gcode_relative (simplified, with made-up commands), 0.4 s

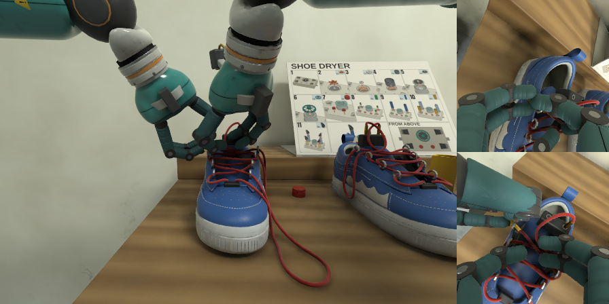R 525 -1 112, 63 16 -76, 50 -84 24, 12, tips 0 -15 130, 12 14 131, -12 14 131. L 552 48 103, 48 -41 -77, 22 -80 56, 0, tips 0 6 128, 12 -5 130, -12 -6 130. Base. Head 0 10. Camera 188 0 160, 98 0 -17, 0 -100 0

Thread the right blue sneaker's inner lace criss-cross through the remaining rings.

T1 G91 G1 X-0.1 Y-2.1 Z0.0 A0.5 B-3.3 C1.9 S13.1
T2 G91 G1 X0.3 Y0.2 Z0.5 A0.9 B-0.9 C1.3 S0.0
